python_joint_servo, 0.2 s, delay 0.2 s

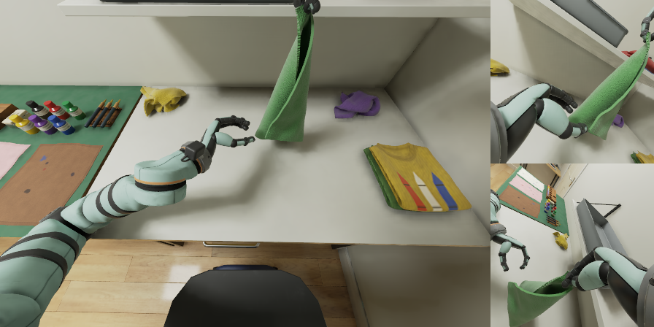R joints 120 63 -57 90 137 -99 41, 534 -91 1144, 0 0 -100, 61 79 0, 0, tips 7 42 102, 16 26 98, 3 47 107. L joints 49 41 -38 140 29 -74 148, 478 -5 946, 25 -93 -25, -97 -26 -1, 31, tips 13 -18 105, 18 -61 105, 4 -61 105. Torso joints 132. Base. Head 0 41. Camera 219 -1 1222, 53 0 -85, 0 -100 0
right.servo_j([2.100, 1.092, -0.992, 1.568, 2.395, -1.726, 0.709])
right.gripper.move(0.000)
right.move_thumb(0.007, 0.042, 0.102)
right.move_index(0.016, 0.026, 0.098)
right.move_middle(0.003, 0.047, 0.107)
left.servo_j([0.855, 0.712, -0.664, 2.446, 0.503, -1.292, 2.581])
left.gripper.move(0.031)
left.move_thumb(0.013, -0.018, 0.105)
left.move_index(0.018, -0.061, 0.105)
left.move_middle(0.004, -0.061, 0.105)
torso.move(0.132)
base.move(0.000, 0.000, 0.000)
head.move(0.001, 0.722)

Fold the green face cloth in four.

right.servo_j([2.103, 1.089, -0.992, 1.562, 2.396, -1.728, 0.707])
right.move_thumb(0.019, 0.075, 0.078)
right.move_index(0.015, 0.016, 0.090)
right.move_middle(0.004, 0.027, 0.096)
left.servo_j([0.857, 0.712, -0.663, 2.444, 0.508, -1.293, 2.580])
left.move_thumb(0.013, -0.017, 0.105)
left.move_index(0.018, -0.062, 0.106)
head.move(0.000, 0.722)
